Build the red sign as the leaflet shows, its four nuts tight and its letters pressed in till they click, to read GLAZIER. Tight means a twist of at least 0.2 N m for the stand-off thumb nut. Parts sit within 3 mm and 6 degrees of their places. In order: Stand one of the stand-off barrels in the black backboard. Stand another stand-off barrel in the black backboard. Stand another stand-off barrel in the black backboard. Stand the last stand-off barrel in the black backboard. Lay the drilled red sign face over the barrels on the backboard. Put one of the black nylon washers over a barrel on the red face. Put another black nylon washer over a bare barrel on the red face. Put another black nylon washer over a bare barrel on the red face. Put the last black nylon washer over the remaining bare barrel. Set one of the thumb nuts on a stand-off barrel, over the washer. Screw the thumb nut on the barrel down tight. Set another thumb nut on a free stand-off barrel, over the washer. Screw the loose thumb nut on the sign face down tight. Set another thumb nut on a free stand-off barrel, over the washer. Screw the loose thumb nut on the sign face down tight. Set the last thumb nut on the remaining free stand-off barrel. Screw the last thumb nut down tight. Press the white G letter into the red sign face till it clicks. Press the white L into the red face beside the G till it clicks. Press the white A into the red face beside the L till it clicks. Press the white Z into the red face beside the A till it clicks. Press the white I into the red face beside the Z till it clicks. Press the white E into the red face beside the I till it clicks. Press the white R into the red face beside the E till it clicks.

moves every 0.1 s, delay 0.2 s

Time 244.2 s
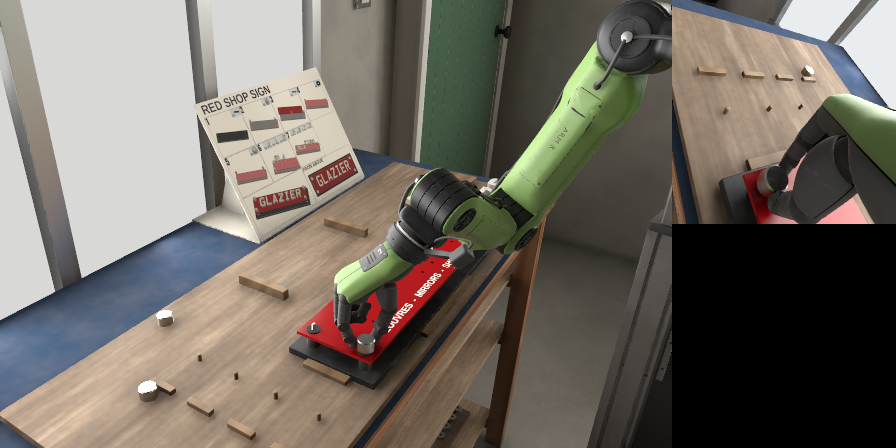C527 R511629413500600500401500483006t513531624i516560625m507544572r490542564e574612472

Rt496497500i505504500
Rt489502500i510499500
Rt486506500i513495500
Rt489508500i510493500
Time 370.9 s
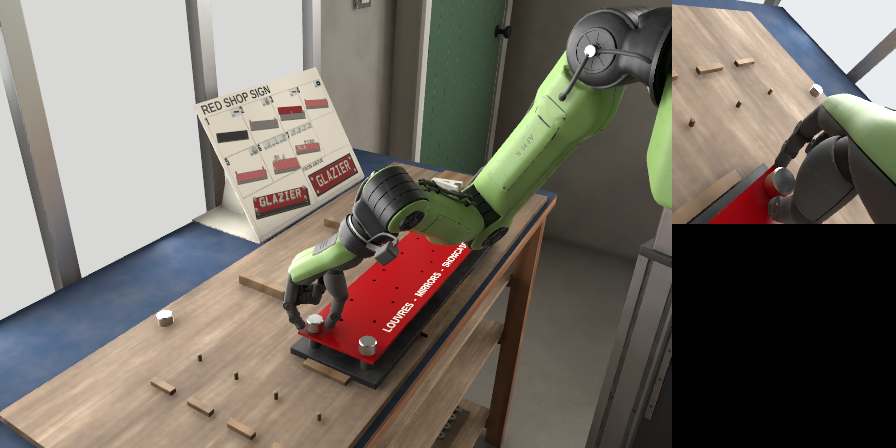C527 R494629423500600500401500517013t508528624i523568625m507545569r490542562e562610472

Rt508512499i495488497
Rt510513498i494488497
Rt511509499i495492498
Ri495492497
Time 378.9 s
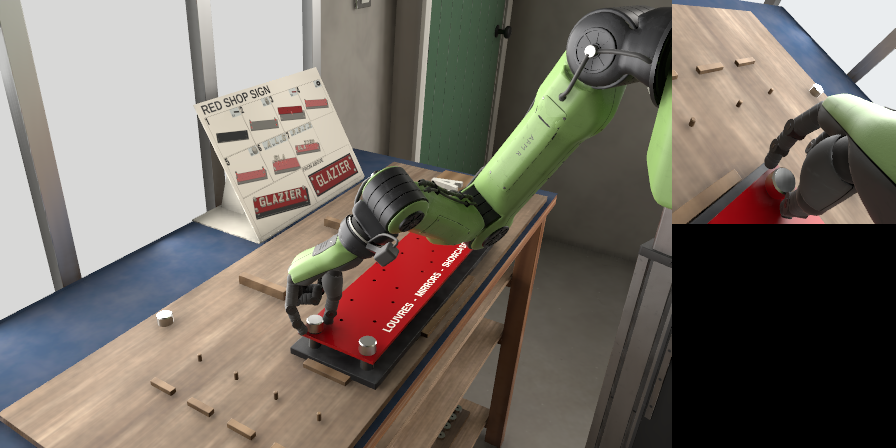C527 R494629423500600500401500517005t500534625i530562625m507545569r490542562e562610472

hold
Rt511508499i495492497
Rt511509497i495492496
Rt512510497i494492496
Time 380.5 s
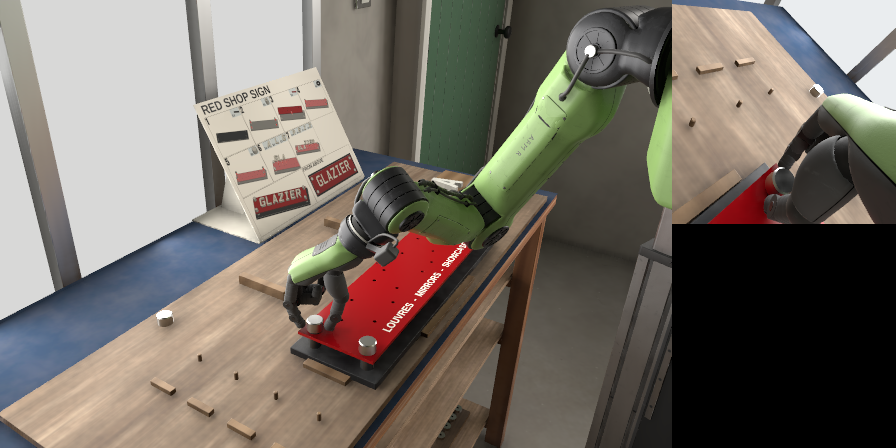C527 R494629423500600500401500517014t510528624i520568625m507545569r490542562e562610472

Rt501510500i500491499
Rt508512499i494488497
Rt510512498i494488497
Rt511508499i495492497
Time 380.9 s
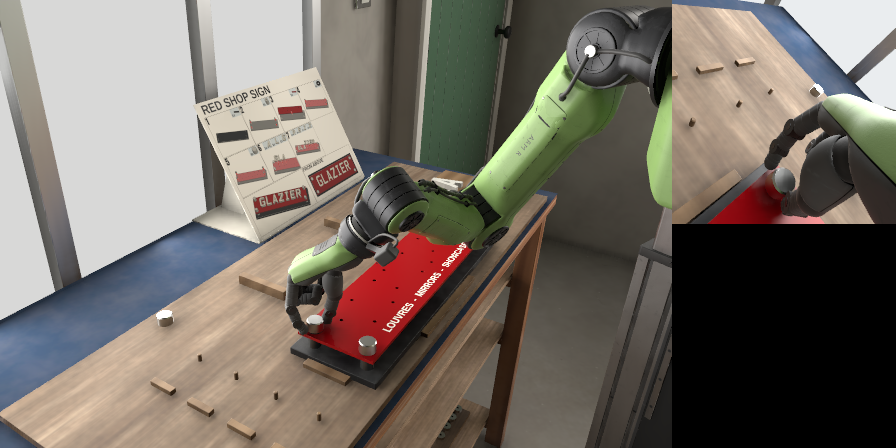C527 R494629423500600500401500517001t501536624i529559624m507545569r490542562e562610472

Rt511508499
Rt512508498i495492497
Rt512509497i494492496
Rt513510496i494492496
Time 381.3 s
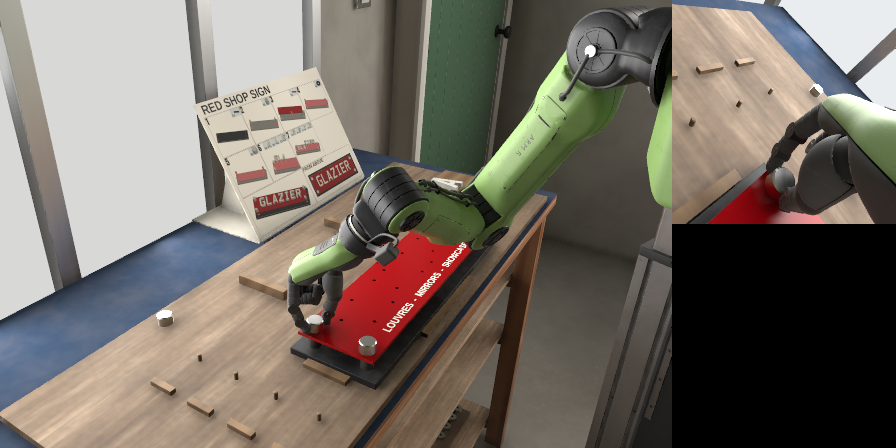C527 R494629423500600500401500517002t503535625i526559625m507545569r490542562e562610472

Rt512511496i494491496
Rt511512496i495489496
Rt510514496
Ri499488497
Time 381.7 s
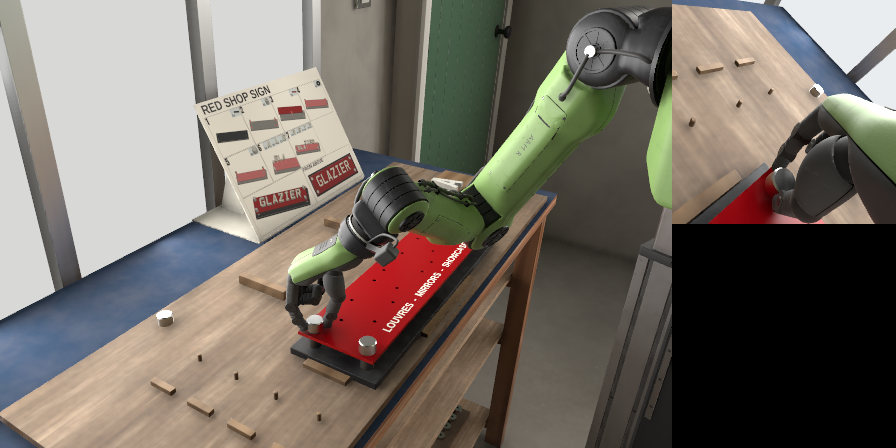C527 R494629423500600500401500517007t509532624i520563625m507545569r490542562e562610472

Rt503499499i499502500
Rt502496499i499505500
Rt500496500
Rt494498500i505502500
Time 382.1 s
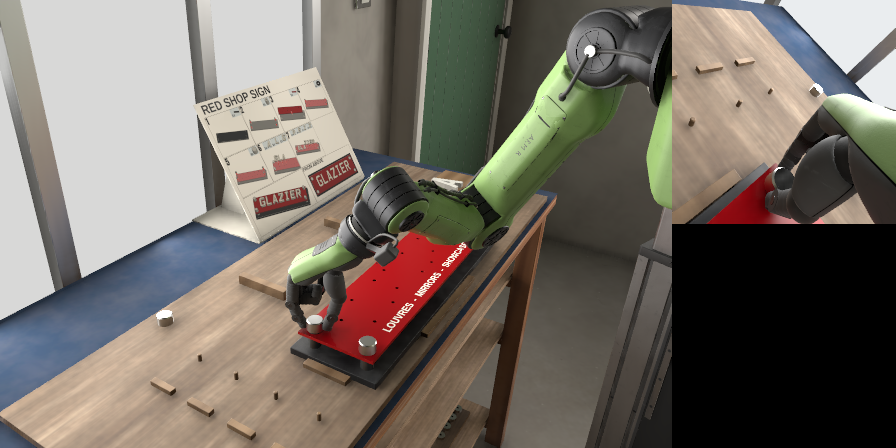C527 R494629423500600500401500517011t516530624i515566625m507545569r490542562e562610472

Rt488502500i511498500
Rt485506500i514494500
Rt489508500i510493500
Rt497509500i503492499
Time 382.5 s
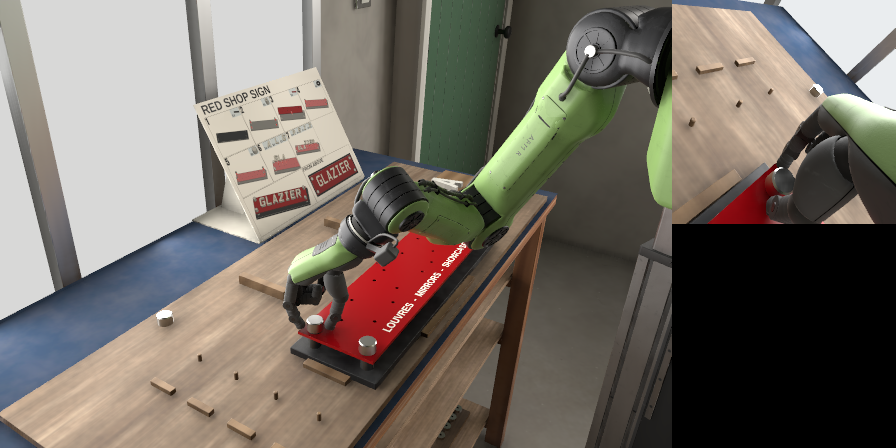C527 R494629423500600500401500517013t507528624i523568625m507545569r490542562e562610472

Rt506512499i496489498
Rt510513498i494487496
Rt512509499i495491497
Rt511508499
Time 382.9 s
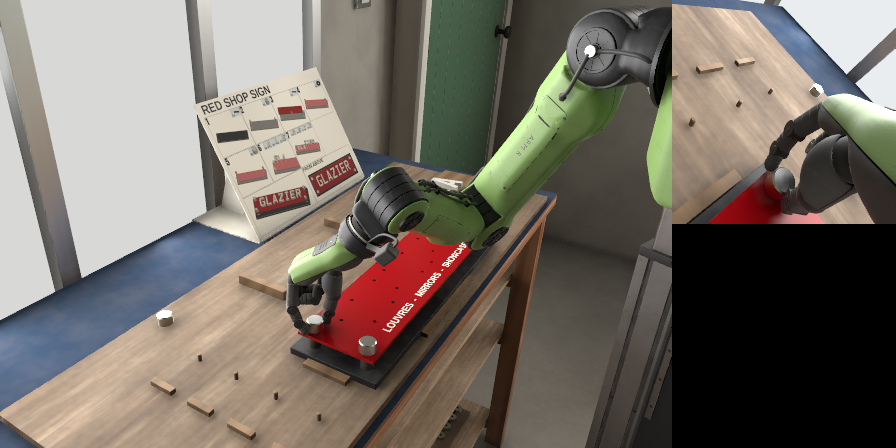C527 R494629423500600500401500517001t501536624i529559625m507545569r490542562e562610472

Rt512508498i495492497
Ri494492496
Rt512510497i493491496
Rt512511496i494490496
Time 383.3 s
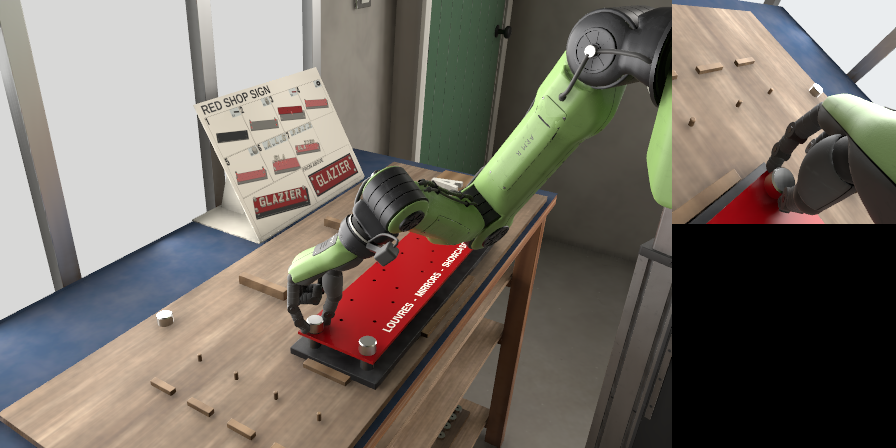C527 R494629423500600500401500517003t504535625i526561625m507545569r490542562e562610472

Rt512512496i495489496
Rt512513495
hold
Rt505501499i498501500
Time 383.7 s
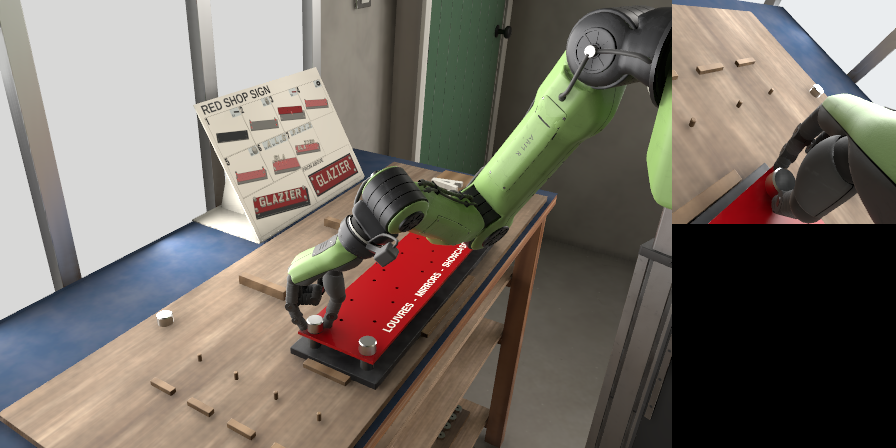C527 R494629423500600500401500517008t509531625i519564625m507545569r490542562e562610472

Rt503498500i498504500
Rt501497500i498504500
Rt496498500i502503500
Rt490500500i509500500
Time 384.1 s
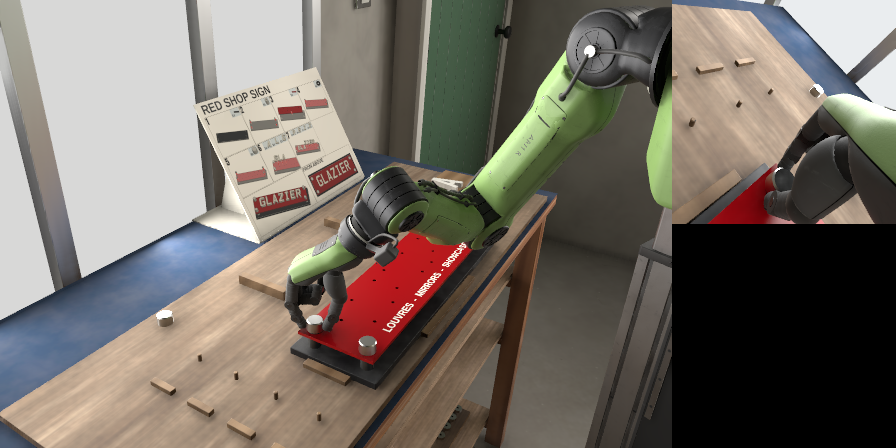C527 R494629423500600500401500517011t516529624i515567625m507545569r490542562e562610472

Rt485504500i513495500
Rt487507500i513493500
Rt494508499i506492499
Rt503511499i499490498
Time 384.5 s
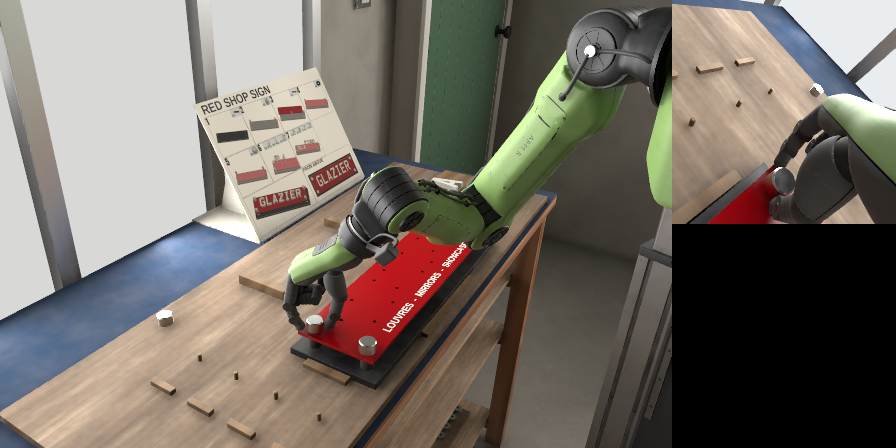C527 R494629423500600500401500517011t504530625i526566625m507545569r490542562e562610472

Rt509512499i494488497
Rt511509499
Rt511509499i495492497
Ri495492497
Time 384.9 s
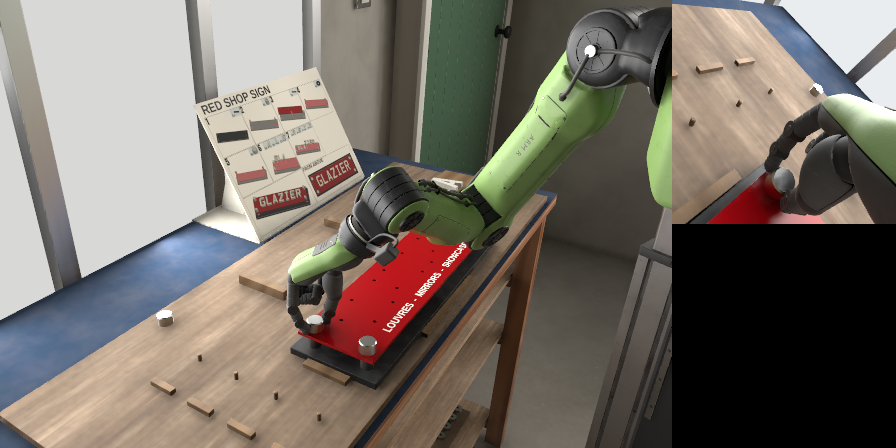C527 R494629423500600500401500517001t502536624i528559625m507545569r490542562e562610472

Rt511509498i494492497
Rt512510497i494491496
Rt513511496i494490496
Rt512512496i494490496
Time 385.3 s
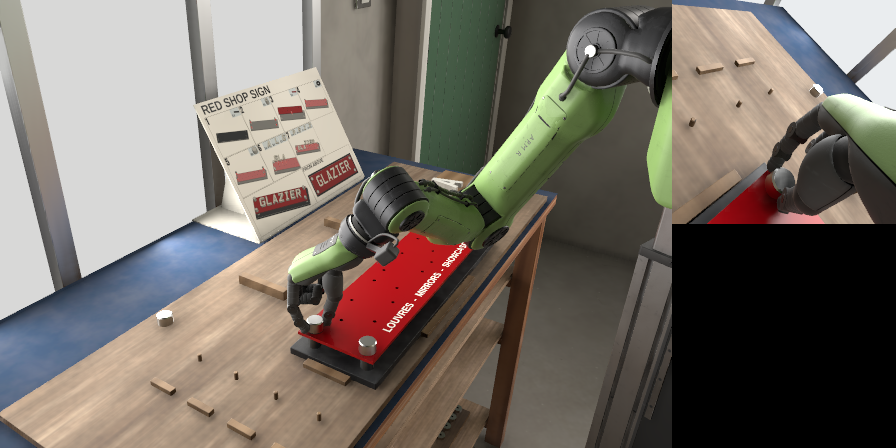C527 R494629423500600500401500517005t505534625i525562625m507545569r490542562e562610472

Rt511514495i495489496
hold
Rt503501499i498500500
Rt501498499i499502500
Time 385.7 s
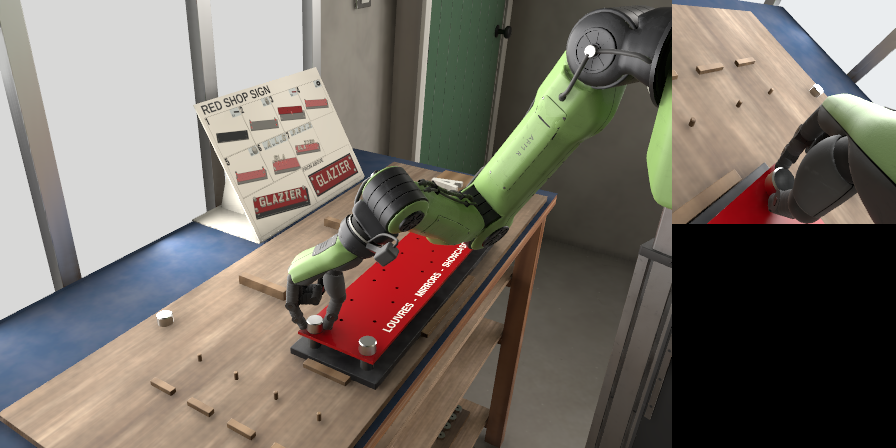C527 R494629423500600500401500517009t514531625i516564625m507545569r490542562e562610472

Rt501496500i499504500
Rt499497500i501503500
Rt493499500i506502500
Rt487503500i512498500
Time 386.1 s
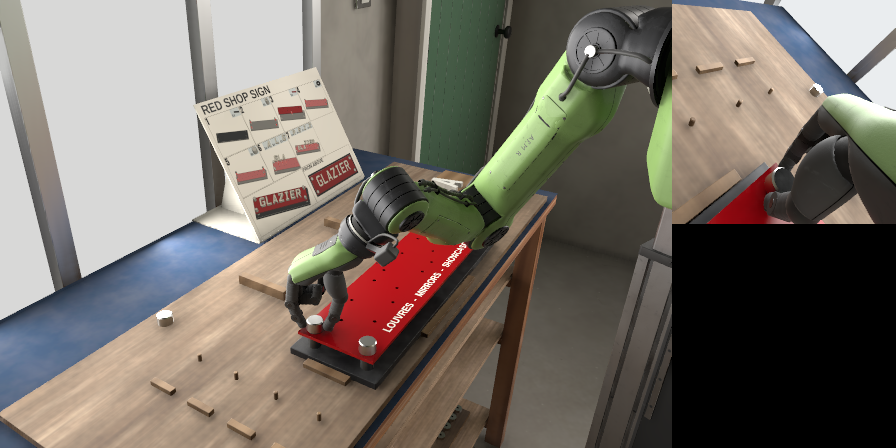C527 R494629423500600500401500517013t516528624i515567625m507545569r490542562e562610472

Rt485507500i514494500
Rt490508500i509492500
Rt499510499i501491498
Rt507512499i495488497
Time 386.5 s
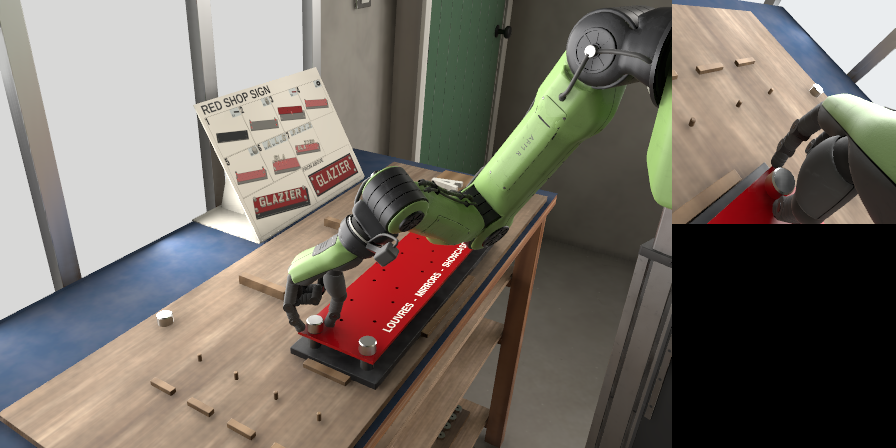C527 R494629423500600500401500517009t501531625i529565625m507545569r490542562e562610472

Rt511513498i494488496
Rt511508499i495492498
Rt511508499
Rt512508498i495492497
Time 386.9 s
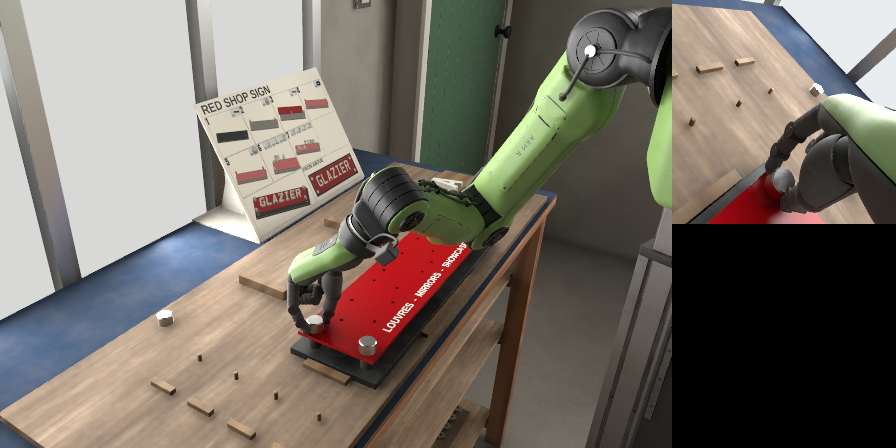C527 R494629423500600500401500517000t502537624i527558625m507545569r490542562e562610472

Rt512509497i495492496
Rt512510496i494492496
Rt512511496i494491496
Rt511512496i495490496
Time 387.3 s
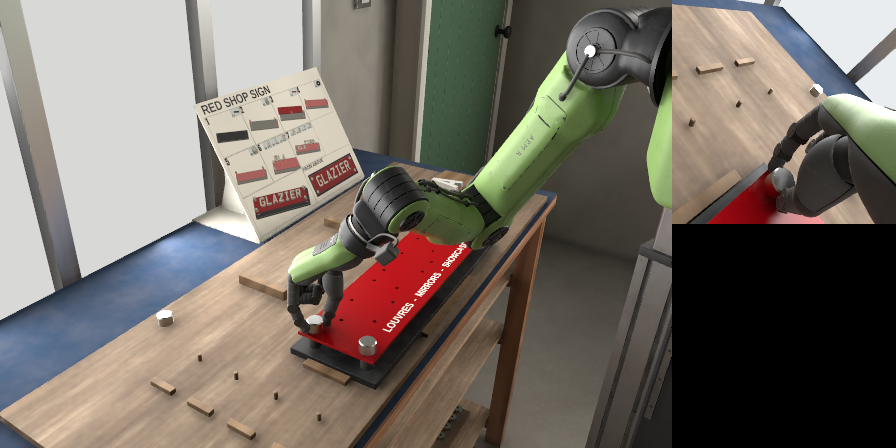C527 R494629423500600500401500517004t505534625i524561625m507545569r490542562e562610472

Rt510513496
Ri499488497
Rt503499499i498502500
Rt502496499i498505500
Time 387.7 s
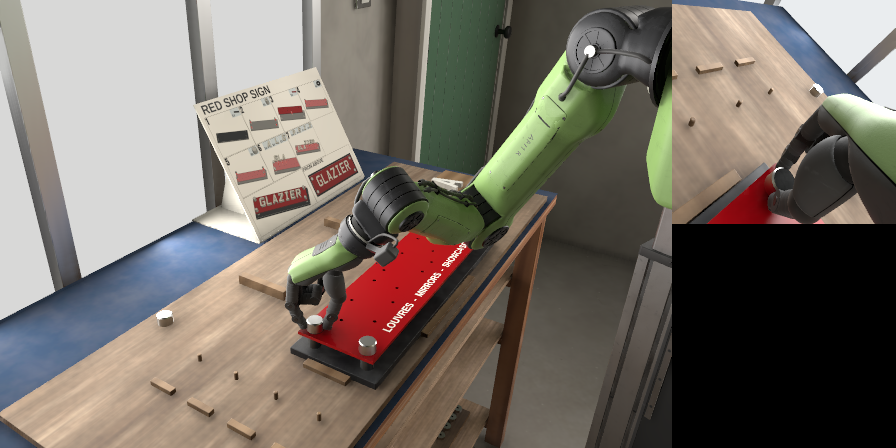C527 R494629423500600500401500517008t514531625i517564625m507545569r490542562e562610472

hold
Rt496498500i504503500
Rt489501500i510499500
Rt485505500i514495500
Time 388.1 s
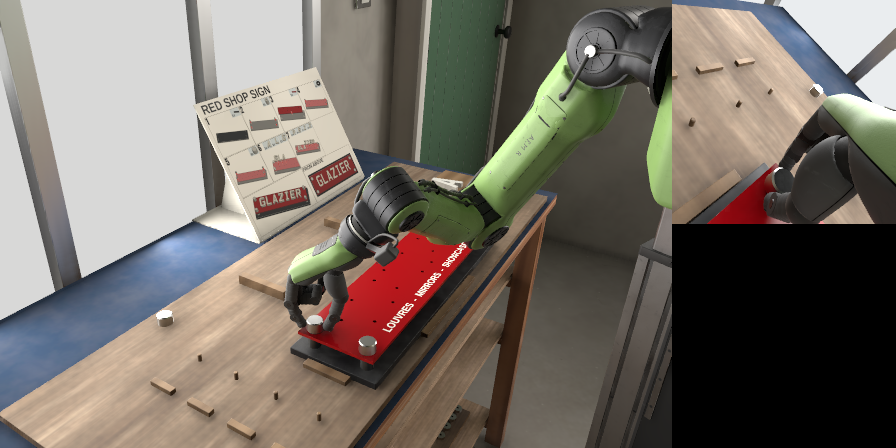C527 R494629423500600500401500517014t516528624i515568625m507545569r490542562e562610472

Rt487507500i512493500
Rt495509500i504492499
Rt505511499i497489498
Rt510513499i493487497
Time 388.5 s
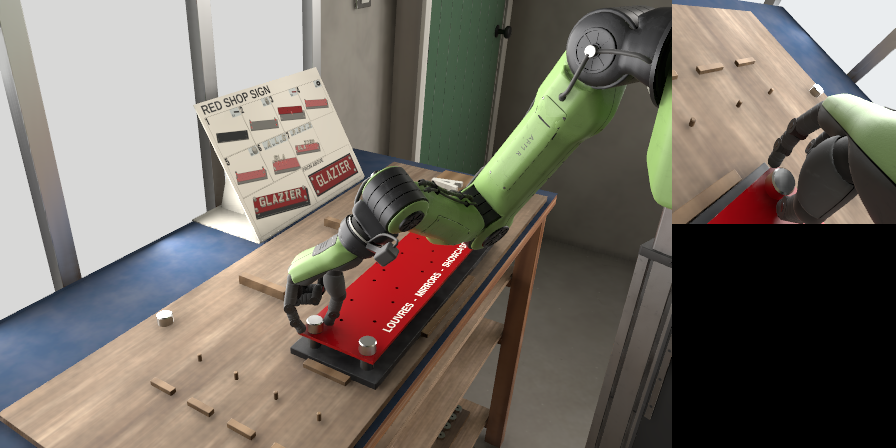C527 R494629423500600500401500517009t501531624i529565625m507545569r490542562e562610472

Rt512509500i495491498
Rt511508499i495492497
Rt511508498
R500501500t512509497i495492496
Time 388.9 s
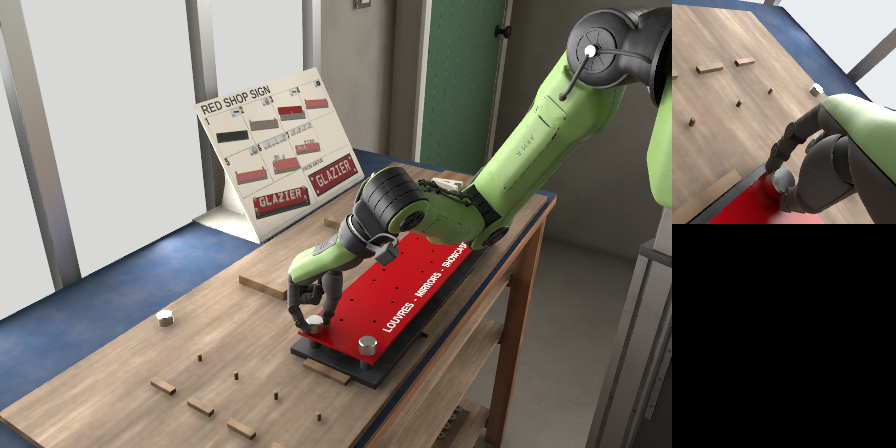C527 R494629423500600500401500517001t502536625i527559625m507545569r490542562e562610472

Rt512510497i494492496
Rt512511496i494491496
Rt511512496i494490496
Rt511513495
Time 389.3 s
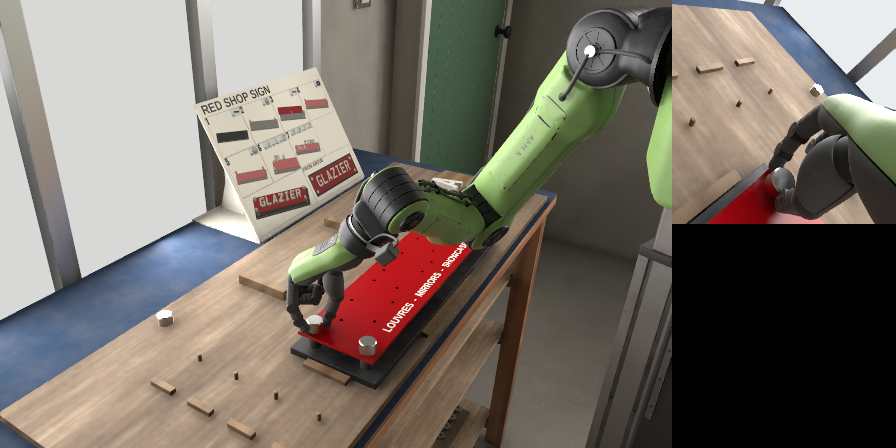C527 R494629423500600500401500517006t507533625i522562625m507545569r490542562e562610472

hold
Rt505500499i498500500
Rt503498500i498503500
Rt502496500i498504500
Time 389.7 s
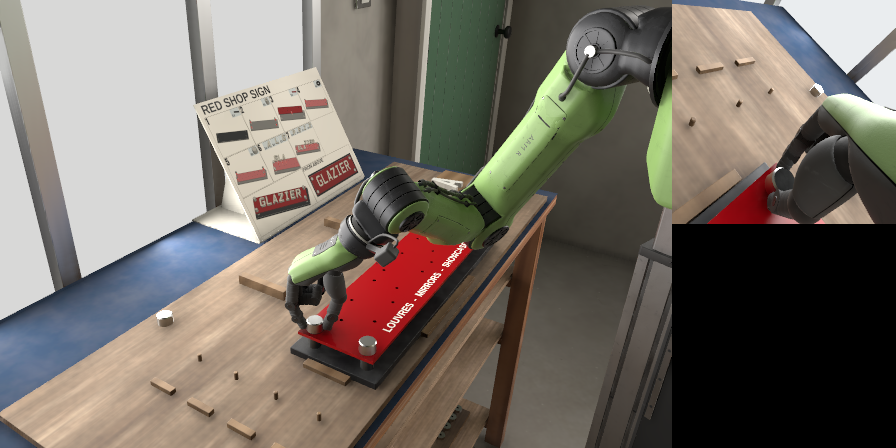C527 R494629423500600500401500517009t514531624i516565625m507545569r490542562e562610472

Rt498497500i501503500
Rt491499500i507501500
Rt486504500i513497500
Rt486507500i514493500
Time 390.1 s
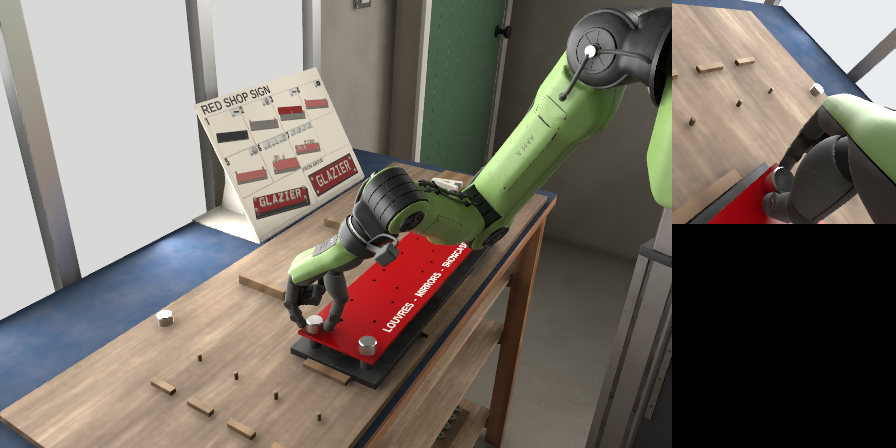C527 R494629423500600500401500517014t516528624i515568625m507545569r490542562e562610472

Rt492508500i508492500
Rt501510499i500490498
Rt508512499i494488497
Rt510512498i493488496
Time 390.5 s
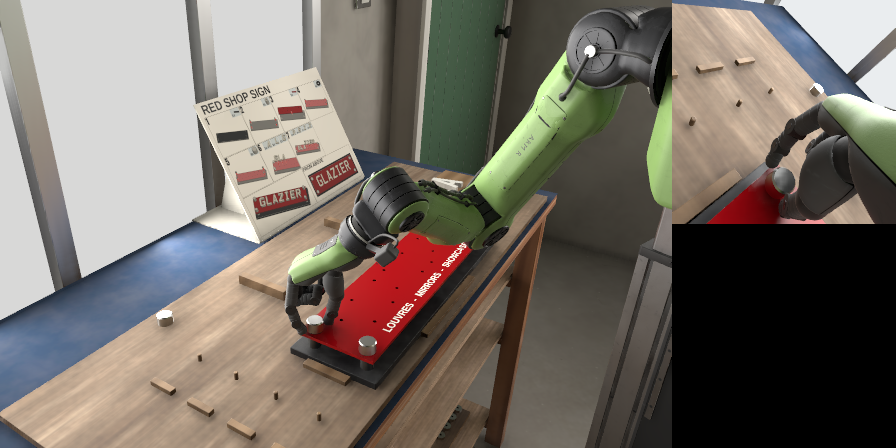C527 R494629423500600500401500517004t500534624i530561625m507545569r490542562e562610472

Rt511508499i495492497
Ri495492497
Rt512508498i495492497
Rt512509497i494491496
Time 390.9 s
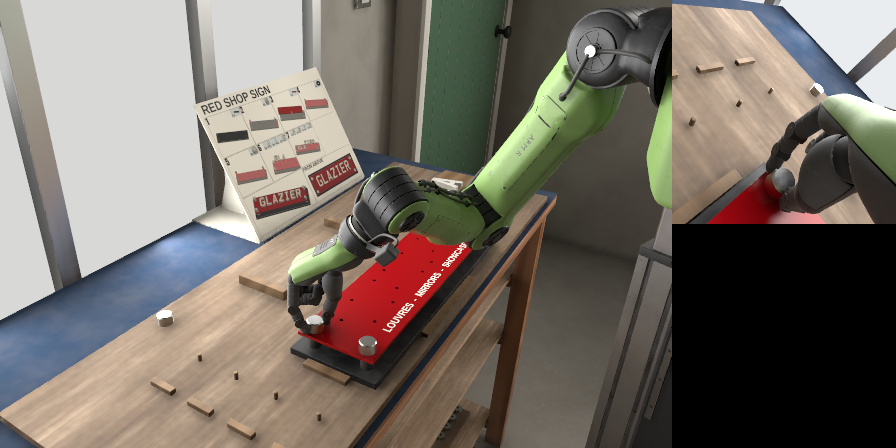C527 R494629423500600500401500517002t503536624i527560625m507545569r490542562e562610472

Rt512510496i494491496
Rt512511496i494490496
Rt512513496
Ri497488496
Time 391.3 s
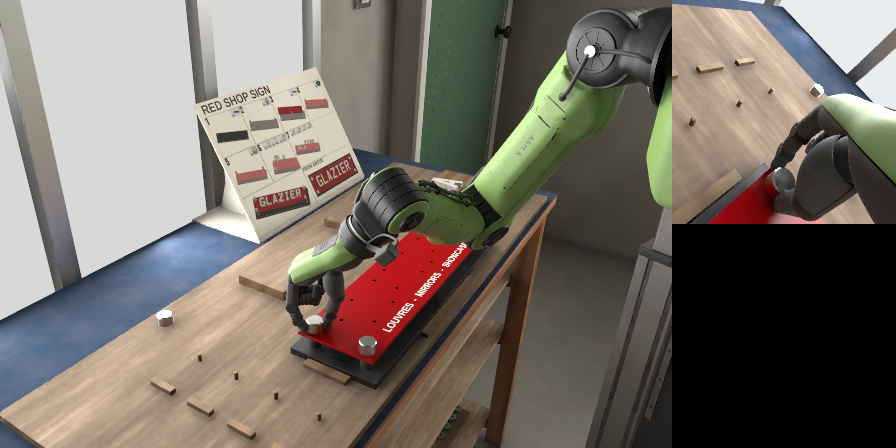C527 R494629423500600500401500517007t508532624i521563625m507545569r490542562e562610472

hold
Rt503499499i498501500
Rt502497499i499504500
Rt500497500i500504500
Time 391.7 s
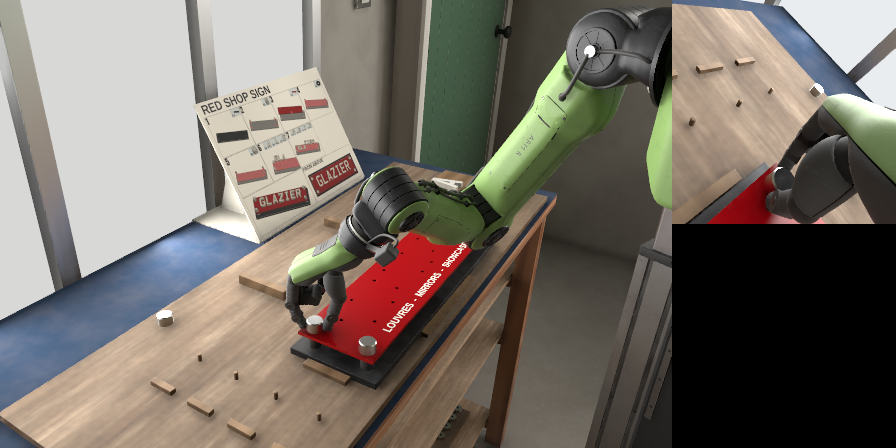C527 R494629423500600500401500517010t515531625i515565625m507545569r490542562e562610472

Rt494499500i505502500
Rt488502500i511498500
Rt485506500i514494500
Rt489508500i510492500
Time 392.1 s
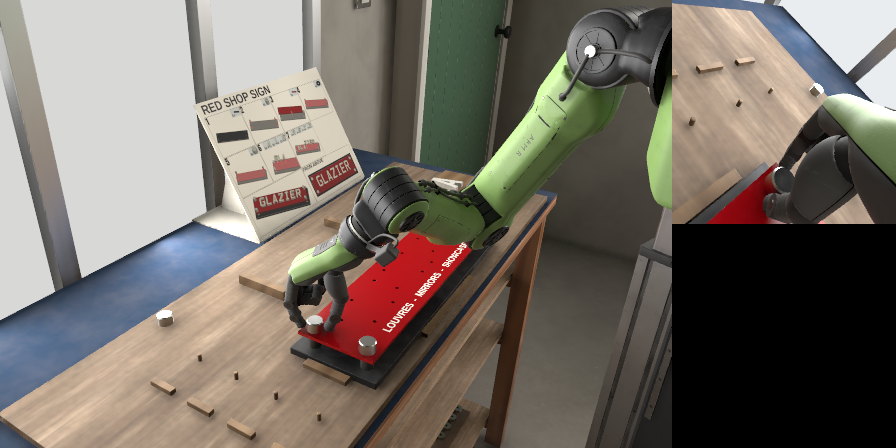C527 R494629423500600500401500517015t512527624i518569625m507545569r490542562e562610472

Rt497509500i503492499
Rt506511499i496489498
Rt510512498i494488496
Rt512508499i495491497
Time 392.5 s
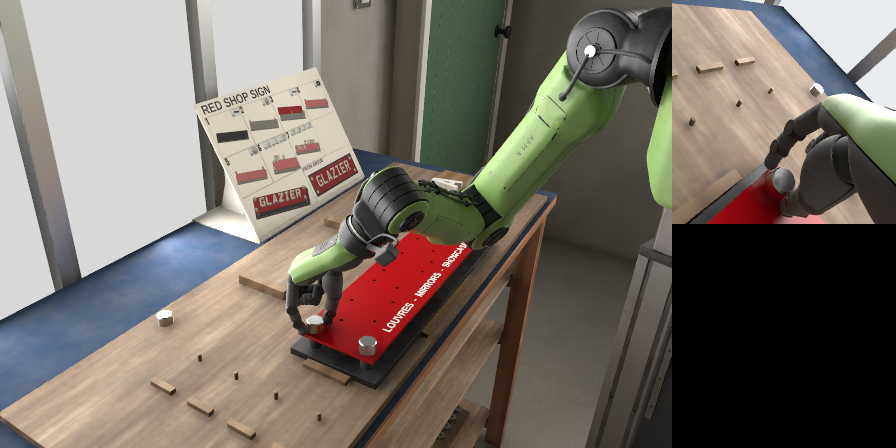C527 R494629423500600500401500517002t500536625i529560625m507545569r490542562e562610472

hold
Rt511508499i496492497
Ri495492497
Rt510509498
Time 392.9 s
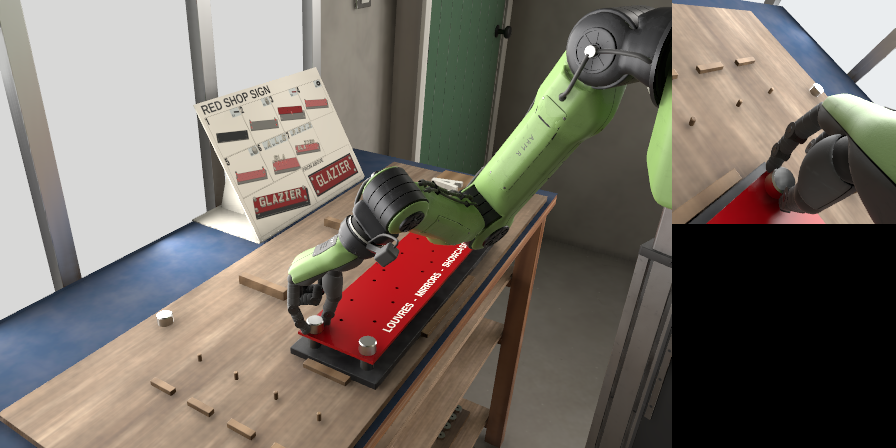C527 R494629423500600500401500517002t503535625i527560625m507545569r490542562e562610472

Rt510510497
Rt510510497i496490496
Rt510511497
hold
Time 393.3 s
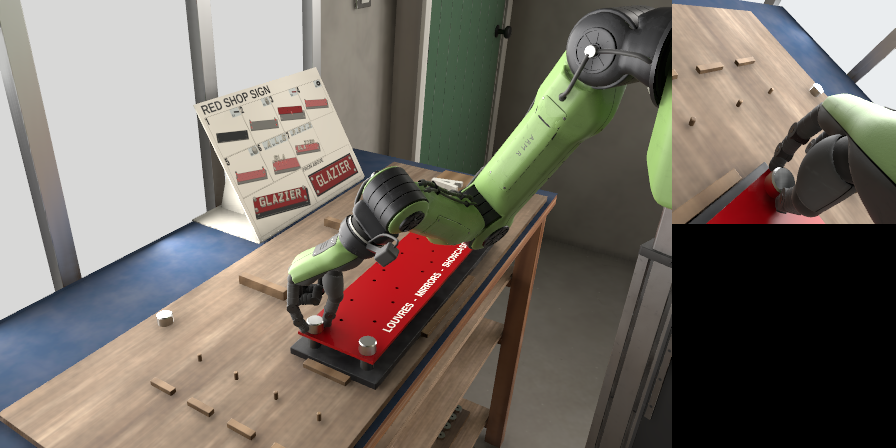C527 R494629423500600500401500517005t506534625i524562625m507545569r490542562e562610472

Rt500500499i500501499
Rt498497499i501503499
Ri502504500
Rt497499500i503502500
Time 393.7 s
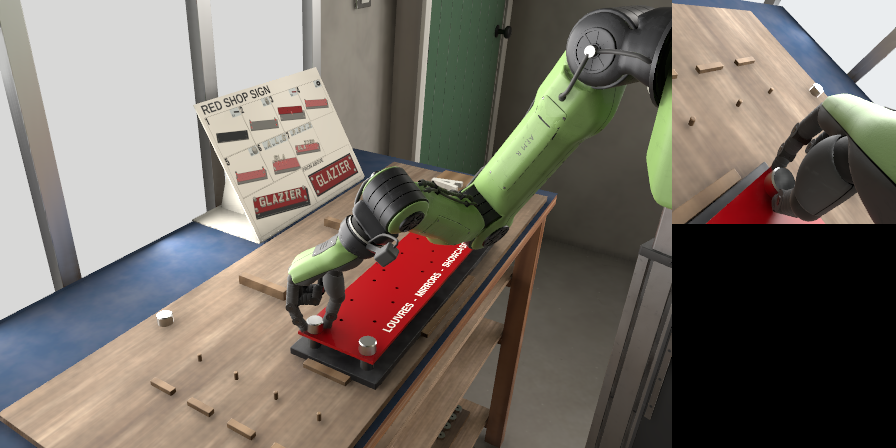C527 R494629423500600500401500517007t508532625i522564625m507545569r490542562e562610472

Rt495501500i505499500
Rt493504500i506496500
Rt494505500i506495500
R500500500t499506500i502494500
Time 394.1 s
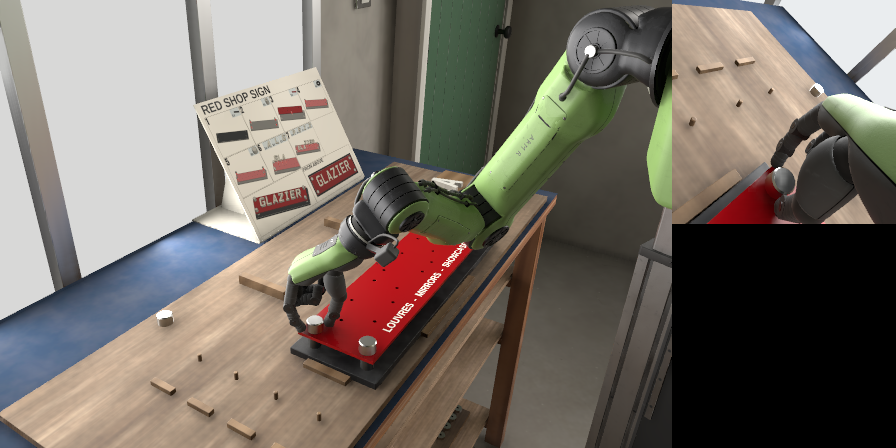C527 R494629423500600500401500517011t504530624i525566625m507545569r490542562e562610472

Rt505509499i497492498
Rt510512499i493488497
Rt512509499i494491497
hold
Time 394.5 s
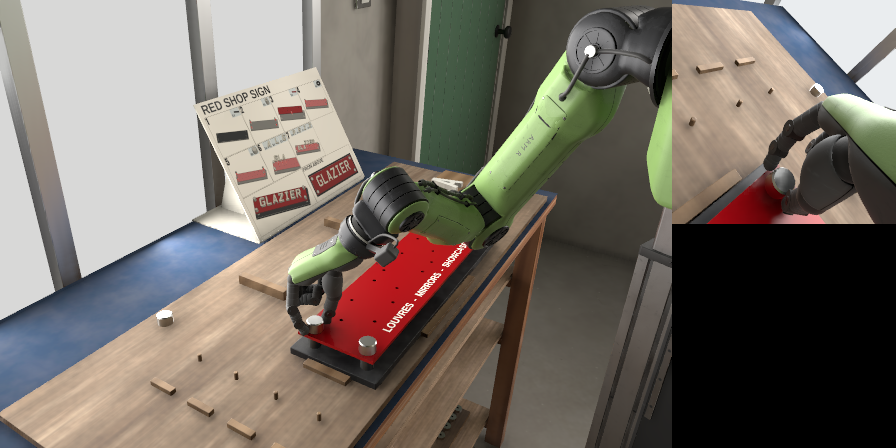C527 R494629423500600500401500517000t501537624i529559624m507545569r490542562e562610472

Rt510508499
hold
Ri496491497
hold
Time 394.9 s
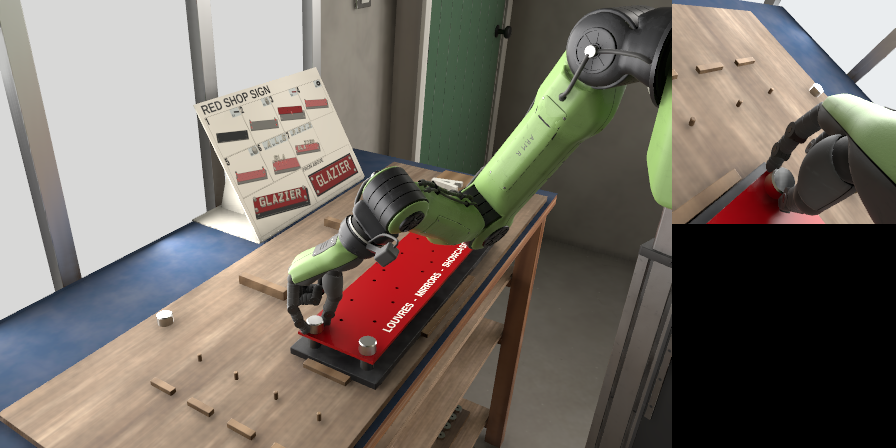C527 R494629423500600500401500517002t503535624i527560625m507545569r490542562e562610472

Rt510509499
Ri497491497
hold
Rt507512497i497489496
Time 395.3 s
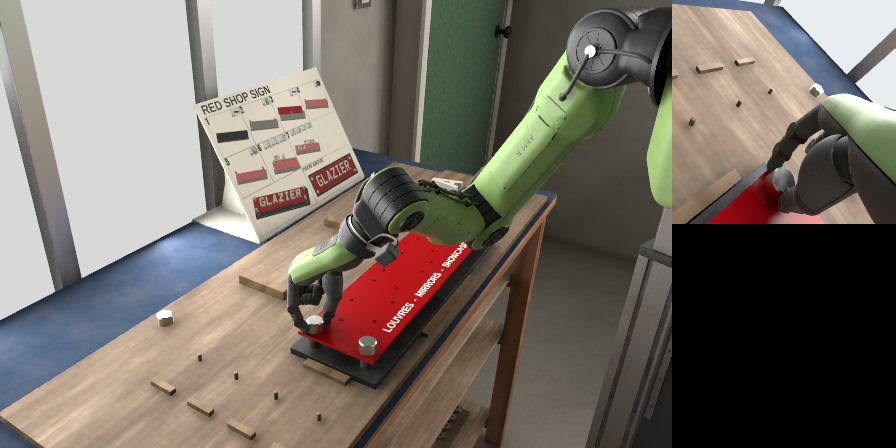C527 R494629423500600500401500517003t503535625i526560625m507545569r490542562e562610472

Rt504508498i499493497
Rt499502499i502499499
Rt496499500i503502500
Rt499497500i501504500
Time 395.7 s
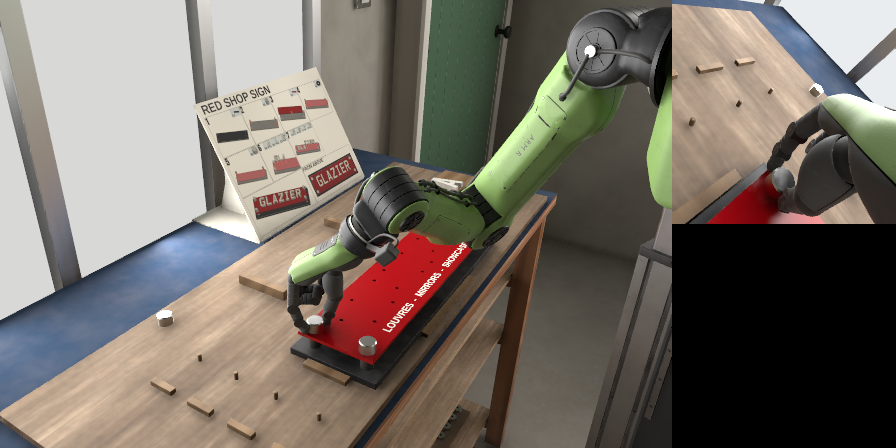C527 R494629423500600500401500517002t503535624i527560625m507545569r490542562e562610472

Rt505494500i496506500
Rt511493500i490507500
Rt513494500i488505500
Rt499501500i501499500
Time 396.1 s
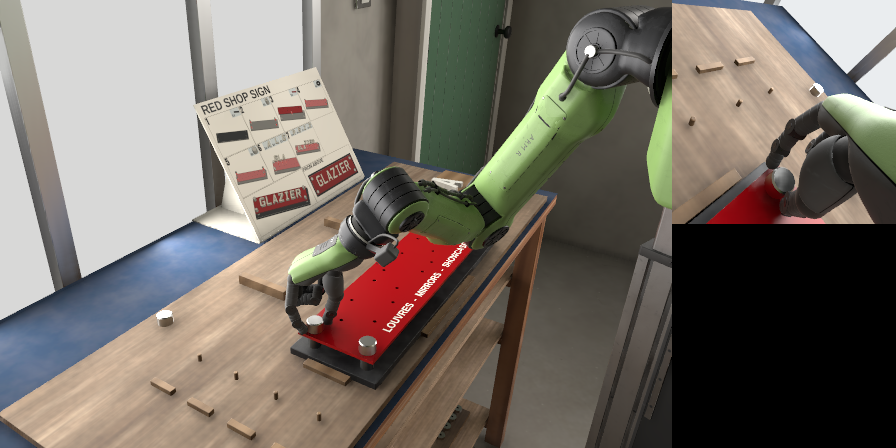C527 R494629423500600500401500517007t502532624i528564625m507545569r490542562e562610472

Rt502499500i498499500m500499503r500499502
Rt504498500i497500501m500499505r500499504
Rt506497500r500499504
R499500500502497500500i497500500
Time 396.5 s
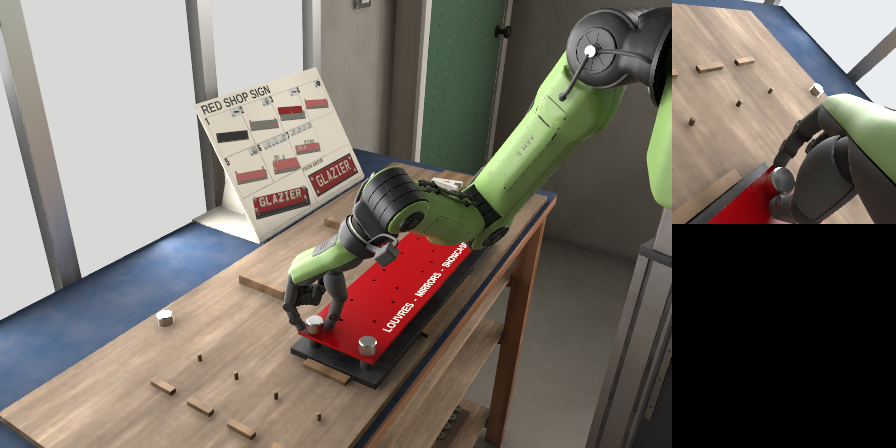C527 R494629423500600500401500517012t509529624i522567625m507545570r490541562e562610472

R499499501504494500500i498499500
R499499500506492500500
R499499499506491500500i499500500
R500500499505491500500
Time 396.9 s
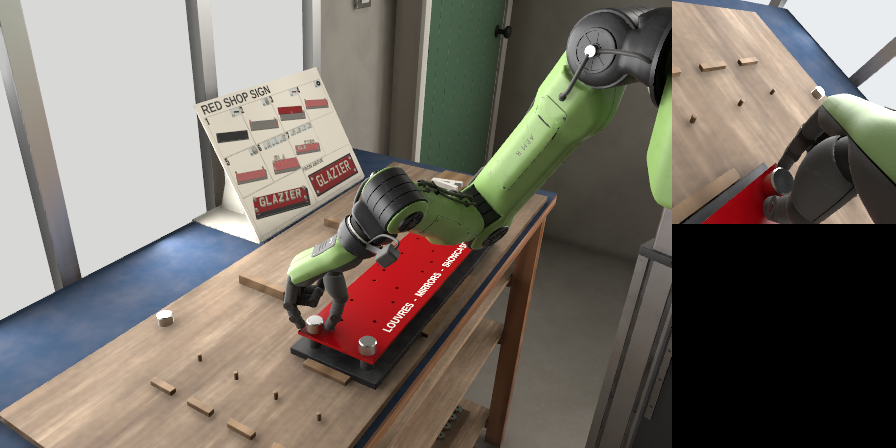C527 R494629424500600504401500511015t515526624i515568626m507544574r490540566e561610472

R501500499505491500500
R501500499504493500500
R500500499
hold
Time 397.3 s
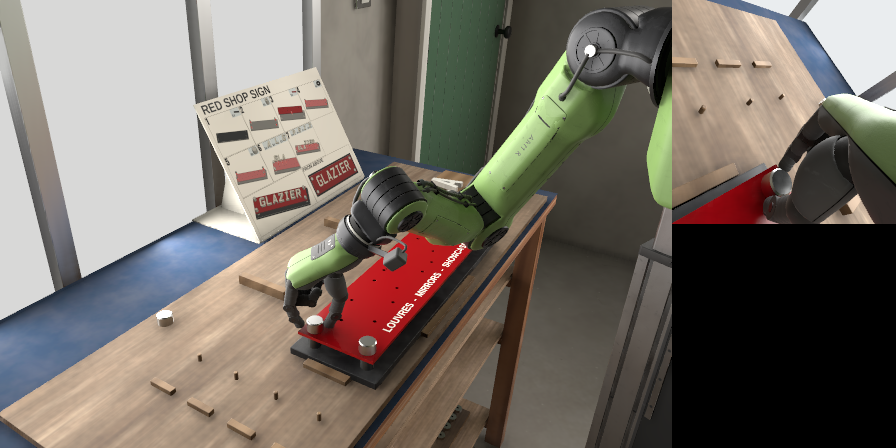C527 R494629424500599512400500497015t515526624i515568626m507544574r490540566e562610471

hold
Rt500505500i500494500
hold
Rt500505500i500494500
Rt500502499
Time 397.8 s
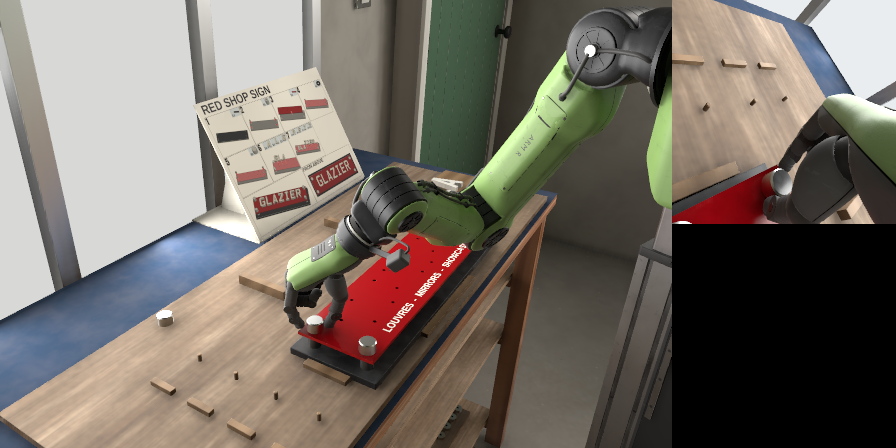C527 R494629423499599513400500496012t515528625i515565626m507544574r490540566e562610471

Rt501506498i501492498m500500499r500500499
Rt501511497i502488496m500500497r500500497
Rt501514496i502486495
Rm500500497r500500497
Rt502514496i502487496m500500497r500500497
Rm500500497
Rm500500497r500500497
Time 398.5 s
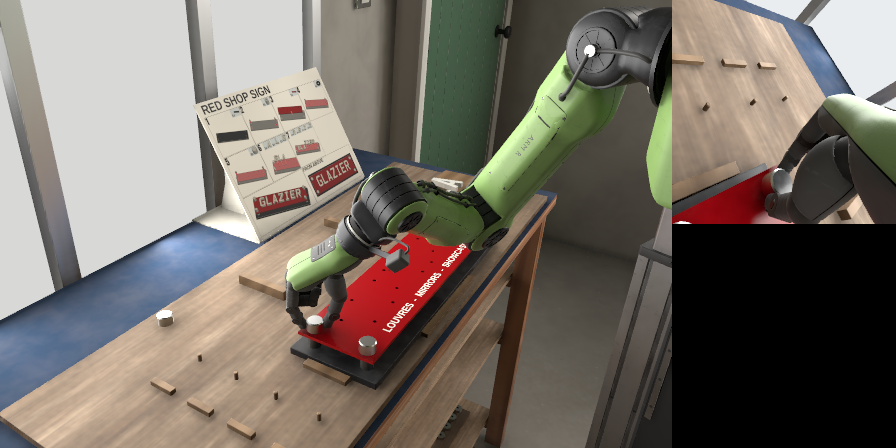C527 R493629423499599513400500496010t515529624i515563625m507544570r490541562e562610471

hold
Rm500500497r500501497
hold
Rm500500497r500501498
hold
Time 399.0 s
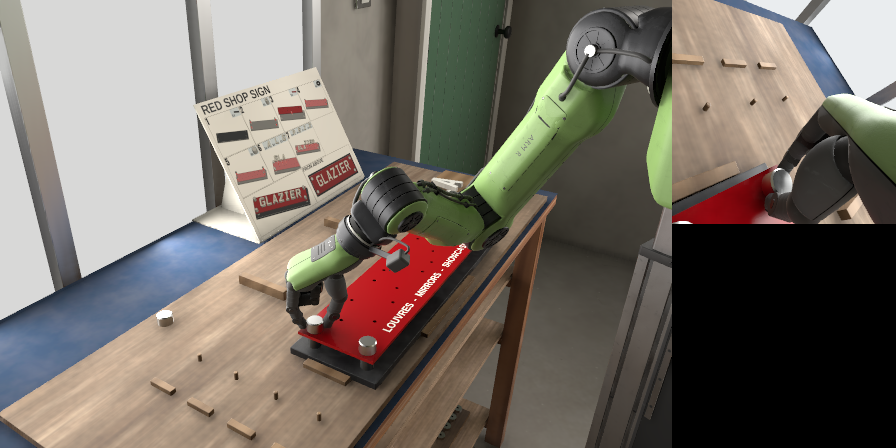C527 R493629424499599513400500496010t515529624i515563626m507544567r490541559e562610471

Rm500501498r500501498
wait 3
Rt501511497i502489497m500500501r500500501
Rt500499500i500501500m500500502r500499502
Rt499495500i500505500m500500503
Rt495496500i504504500r500499502
Rt490500500i510500500m500500502r500500502
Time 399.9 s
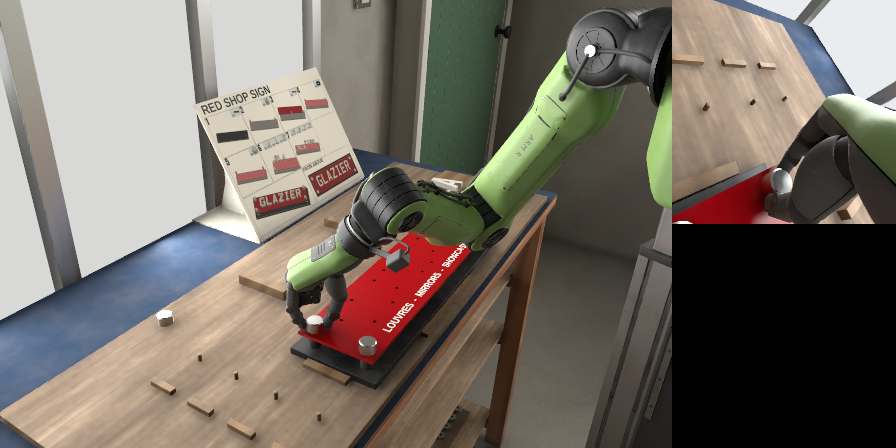C527 R494629424499599513400500496012t515528624i515564626m507545564r490542557e562610471

Rt486505500i513495500m500500502r500500502
Rt488507500i511493500r500500502
Rt496509500i505492499m500500502
Rt505511499i497489498r500500501
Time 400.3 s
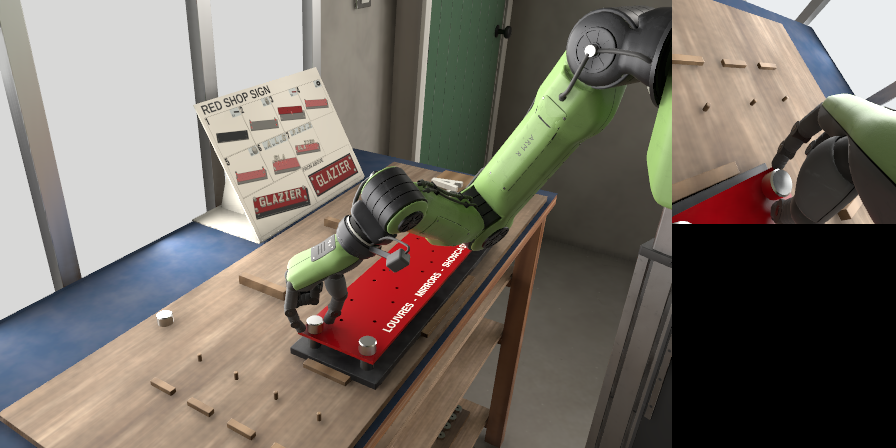C527 R494629423499599513400500496012t502528624i527564626m507545567r490542559e562610471

Rt511514498i493486496r500500501
Rt512508499i493489497
hold
Rt511508499i494490496m500500501
